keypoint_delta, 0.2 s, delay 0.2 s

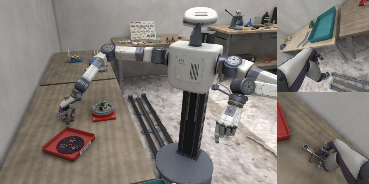R -435 690 1086, 0 100 0, -98 0 -21, 26, tips 15 26 125, 24 67 125, 6 67 125, -10 40 66, -22 39 60. L 336 542 694, 0 100 0, 66 0 76, 32, tips 15 -14 124, 15 -79 126, 6 -43 74, -9 -40 66, -21 -39 60. Base. Camera 705, 0 44 90, 100 1 0

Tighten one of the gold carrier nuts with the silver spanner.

R500502500493499498506499501t501506498i500498500m500497499r500500497l501500497 L499500500503500503497501496t500501500i500500500m500500500r500500500l500500500 B500500500
